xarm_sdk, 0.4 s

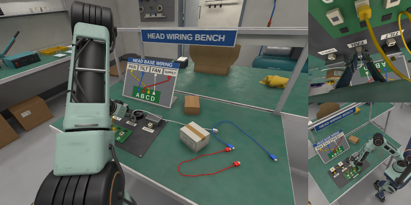R 492 327 848, 61 -2 -79, 1 100 -2, 17. Base. Camera -6 -178 1408, 69 46 -56, 51 -86 -8
arm.set_servo_cartesian([492.2, 326.9, 848.3, -178.5, 37.9, -179.5])
arm.set_gripper_position(103)
base.move(0.0, 0.0, 0.0)

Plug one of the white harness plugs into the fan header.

arm.set_servo_cartesian([493.9, 325.7, 849.5, -178.3, 36.8, -179.4])
arm.set_gripper_position(0)
base.move(0.0, -0.1, 0.0)
